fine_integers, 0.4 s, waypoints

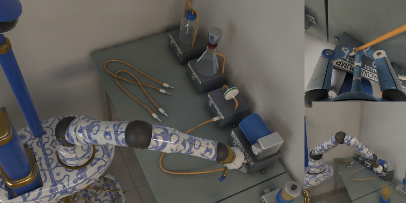R 670 -303 56, 60 0 -80, -4 100 -3, 8, tips 0 -15 145, 9 7 143, -1 9 142. Base. Camera 10 -750 1440, 26 51 -82, 91 -40 4
67014,-30331,5588,-573,24959,-171,754,0,-1494,14505,862,693,14270,-64,929,14202,0,0,0

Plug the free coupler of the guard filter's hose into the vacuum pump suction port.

67744,-30183,5616,-671,24767,-205,3448,0,1749,12234,-2477,-1453,11038,2561,-1529,10967,23,-2,8
